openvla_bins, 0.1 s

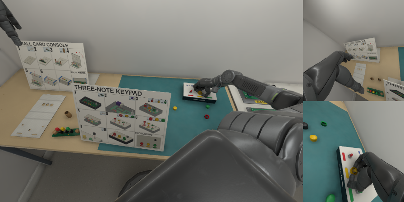R 302 -46 801, 0 61 79, -67 -59 45, 13, tips 17 25 106, 18 63 108, 6 43 74, -10 40 66, -21 39 60. L -401 -201 375, -1 61 80, 57 65 -49, 96, tips 15 12 123, 21 -106 124, 4 -106 125, -13 -107 122, -28 -104 102. Base. Head -35 52. Camera 643, 0 -61 -79

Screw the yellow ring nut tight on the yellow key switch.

128 128 128 128 139 143 0 128 130 128 128 126 127 128 128 127 128 128 127 128 128 127 128 128 128 128 128 128 255 128 128 128 128 128 128 128 128 128 128 128 128 128 128 128 128 128 128 128 128
